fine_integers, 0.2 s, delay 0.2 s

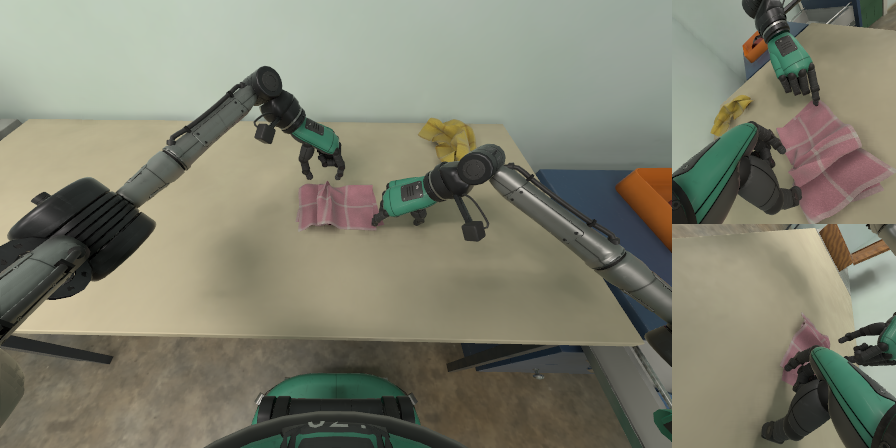R 482 -136 798, 24 -9 -97, 3 100 -8, 54, tips 15 0 124, 15 94 126, 7 43 74, -10 40 66, -21 39 60. L 587 29 843, 0 0 -100, 1 100 0, 33, tips 15 -14 124, 15 -80 125, 6 -44 74, -10 -40 66, -22 -40 59. Base. Head 0 45. Camera 148 -1 1254, 58 0 -81, 0 -100 0
48175,-13619,79820,359,28945,-1246,5417,1490,-32,12432,1520,9442,12561,653,4329,7409,-998,4030,6648,-2136,3922,5964,58741,2945,84321,-191,-31406,-7,3307,1510,-1377,12417,1542,-8000,12550,603,-4369,7442,-959,-3998,6576,-2165,-3956,5939,0,0,0,13,7862

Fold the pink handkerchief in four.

48183,-13599,79710,340,28949,-1335,5410,1491,-82,12428,1610,9395,12582,655,4324,7405,-1000,4034,6664,-2078,3932,5883,56056,6218,84240,4,-31677,-474,5423,1511,43,12414,1544,-9389,12546,600,-4370,7453,-961,-3989,6572,-2153,-3957,5949,-12,-7,0,18,7861
